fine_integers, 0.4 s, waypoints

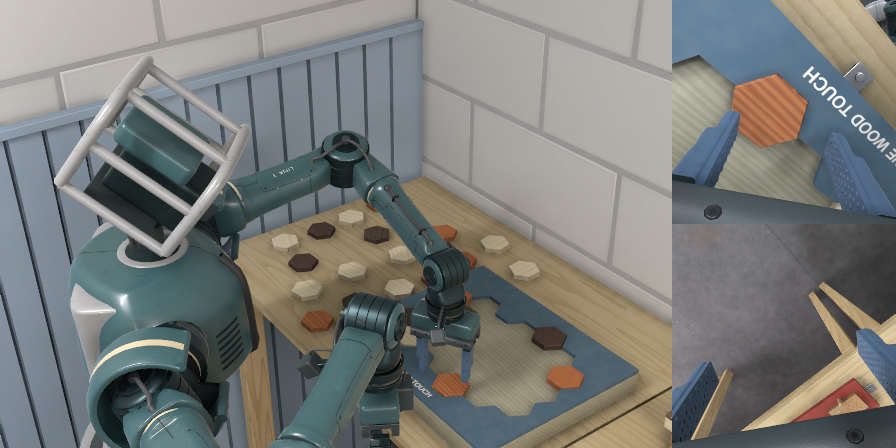R 331 -252 264, 0 0 -100, 0 100 0, 110. L 474 132 77, 0 1 -100, -87 49 1, 68. Base. Camera 274 -1179 1153, 2 86 -51, 100 -4 -4
33065,-25248,26391,-2,31416,27,11000,47442,13207,7722,-15766,27090,162,6816,0,0,0

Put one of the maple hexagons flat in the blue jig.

33054,-25181,26423,-1,31411,13,11000,39766,25417,7982,-16406,26712,168,6816,-7,0,0
